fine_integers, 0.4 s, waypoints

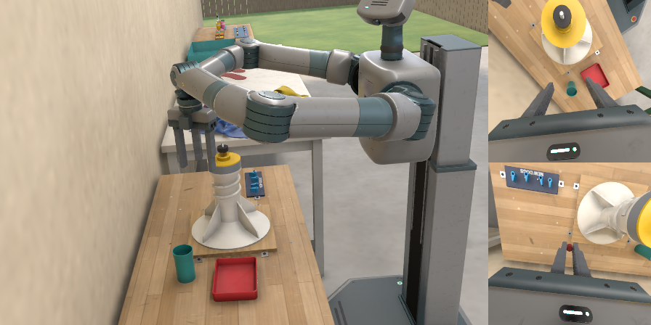R 667 -117 219, 0 0 -100, 0 100 0, 15. L 643 157 306, 0 0 -100, -90 44 0, 82. Base. Camera 496 1434 869, 1 -91 -41, -100 2 -8
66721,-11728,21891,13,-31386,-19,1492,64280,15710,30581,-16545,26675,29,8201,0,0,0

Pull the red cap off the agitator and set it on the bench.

70568,-17702,11155,14,-31440,25,0,61722,11059,34692,-3631,31244,32,8201,2,-7,-4
